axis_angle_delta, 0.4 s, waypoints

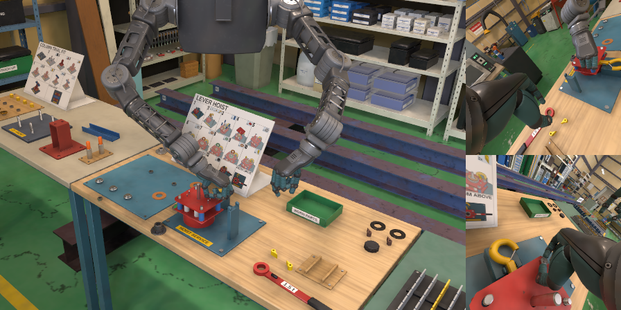R 509 -27 84, 0 0 -100, 18 98 0, 6, tips 17 32 106, 18 61 108, 7 44 74, -10 40 66. L 668 165 215, -1 0 -100, -32 95 1, 17, tips 15 -25 125, 15 -70 125, 6 -43 74, -10 -40 66. Base. Camera 1833 -68 947, -88 6 -46, 6 100 2

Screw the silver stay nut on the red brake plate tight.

right position: -0.1 -0.1 -0.1; rotation: -0.01 0.01 -1.00 29.6; gripper: 0.0; thumb: 0.1 0.6 -0.3; index: 0.2 -0.8 -0.4; middle: 0.0 0.0 -0.3; ring: 0.0 0.0 -0.3
left position: -0.1 -0.1 0.0; thumb: 0.0 0.0 0.0; index: 0.0 0.2 0.0; middle: 0.0 0.0 0.0; ring: 0.0 0.0 0.0
base: 0.0 0.0 0.0
